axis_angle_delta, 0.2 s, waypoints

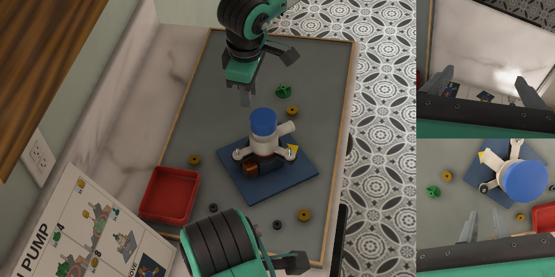R 582 -289 153, 0 0 -100, 24 97 0, 26. L 573 183 210, 0 0 -100, 0 100 0, 110. Base. Camera 496 464 980, 15 -61 -78, -99 -11 -10

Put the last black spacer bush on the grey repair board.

right position: -2.3 0.4 0.0; rotation: 0.02 0.15 0.99 1.8
left position: 0.0 0.0 0.0
base: 0.0 0.0 0.0
